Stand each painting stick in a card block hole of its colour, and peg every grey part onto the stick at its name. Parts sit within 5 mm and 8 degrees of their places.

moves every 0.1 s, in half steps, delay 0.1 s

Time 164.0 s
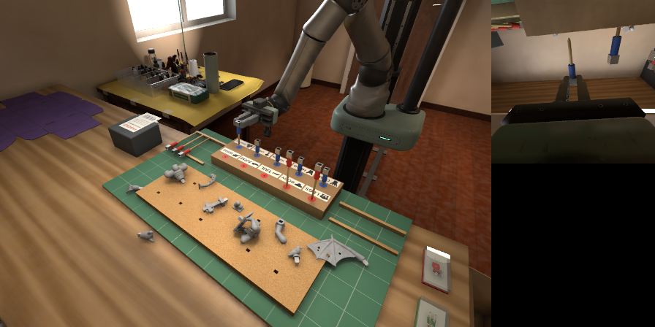C537 R492591415439492421579500439013e564514450

hold
hold
R500502500
R500504500
R500506500
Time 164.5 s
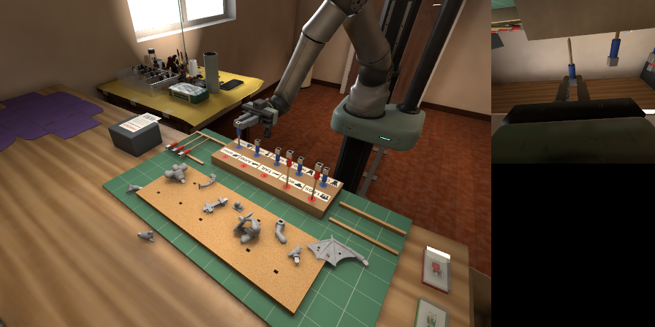C537 R492592415439492421579500439013e564515450

R500508500
R500512500
R500512500
R500512500
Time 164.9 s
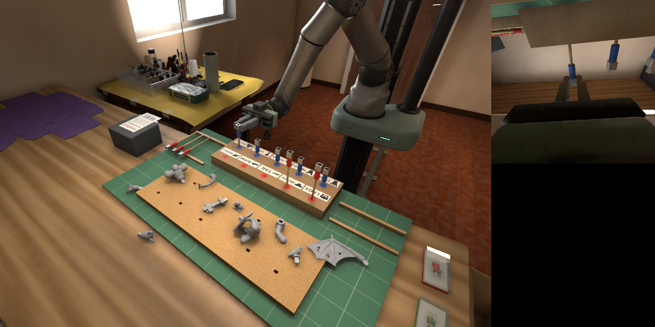C537 R492594415439492421579500439013e563516449

R500510500
R500510500
R500512500
R500512500
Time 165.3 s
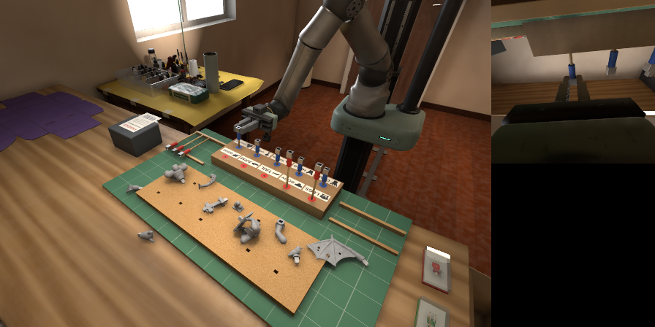C537 R492597415439491421579500439013e561518448

R500512500
R500512500
R500510500
R500508500
